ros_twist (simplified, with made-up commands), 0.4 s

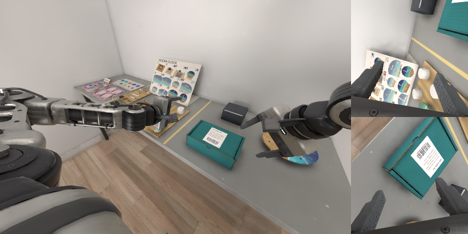R 449 -14 185, 28 41 -87, 49 71 50, 80. L 469 280 185, 95 -7 -31, -31 3 -95, 80. Base. Camera 113 48 453, 67 44 -59, 55 -83 0

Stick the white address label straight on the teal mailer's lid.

finished: true
